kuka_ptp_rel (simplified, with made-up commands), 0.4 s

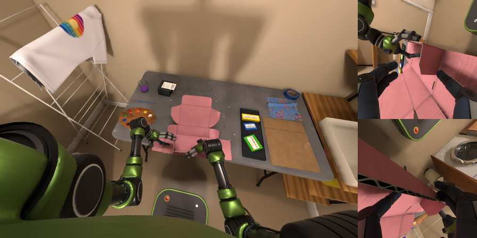R joints -22 -7 101 2 -67 -115, 418 9 797, -13 61 -78, -79 41 45, 69, tips 0 -41 144, 12 42 146, -12 48 147. L joints 16 -1 93 26 -101 -97, 443 144 846, 4 -92 -39, -11 38 -92, 79, tips 0 48 146, 12 -47 147, -12 -47 146. Torso joints 656. Base. Camera 100 15 1650, 54 12 -83, 21 -98 0

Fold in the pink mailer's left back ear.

R: PTP_REL {A1 -0.94, A2 -2.68, A3 0.87, A4 -1.71, A5 6.52, A6 0.50}
R: GRIP(71.8)
L: PTP_REL {A1 4.04, A2 6.66, A3 -8.34, A4 -1.44, A5 12.90, A6 -14.69}
L: GRIP(78.9)
